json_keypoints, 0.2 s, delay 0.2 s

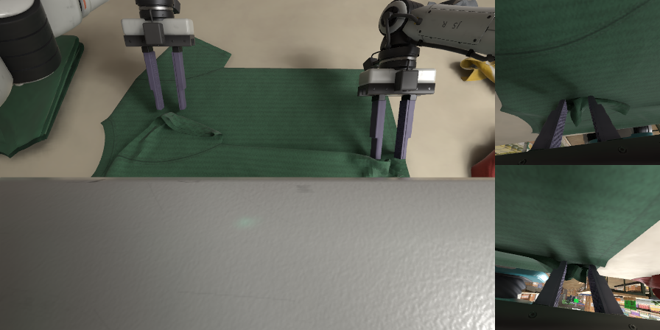R 361 -297 847, -83 0 -57, 0 -100 0, 40. L 483 175 856, -60 0 -80, 0 -100 0, 40. Base. Head 0 66. Camera 130 0 1301, 41 0 -91, 0 -100 0
{"right": {"points": [459.5, -297.1, 914.8, 360.5, -267.3, 846.9, 360.5, -327.4, 847.0]}, "left": {"points": [555.4, 175.8, 951.7, 483.3, 145.1, 856.0, 483.0, 205.3, 855.8]}, "base": [0.0, 0.0, 0.000], "head": [0.000, 1.150]}

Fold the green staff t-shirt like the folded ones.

{"right": {"points": [486.6, -296.7, 953.6, 400.7, -266.9, 869.7, 400.7, -327.0, 869.9]}, "left": {"points": [567.1, 175.8, 978.9, 512.6, 145.2, 872.1, 512.5, 205.5, 871.9]}, "base": [0.2, 0.0, 0.000]}
